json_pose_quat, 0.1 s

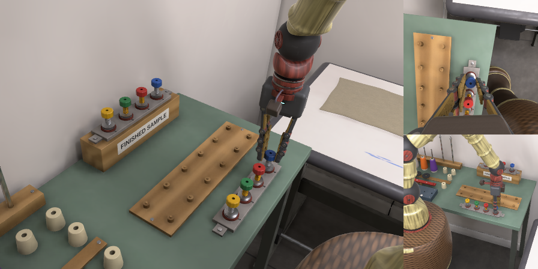R 368 -330 65, 0 0 -100, -98 -18 0, 26. Camera 147 349 623, 42 -68 -60, -82 -57 7
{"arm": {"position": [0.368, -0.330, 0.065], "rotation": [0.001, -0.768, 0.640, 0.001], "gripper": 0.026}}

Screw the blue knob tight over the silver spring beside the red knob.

{"arm": {"position": [0.367, -0.329, 0.065], "rotation": [0.001, -0.606, 0.796, 0.001], "gripper": 0.016}}
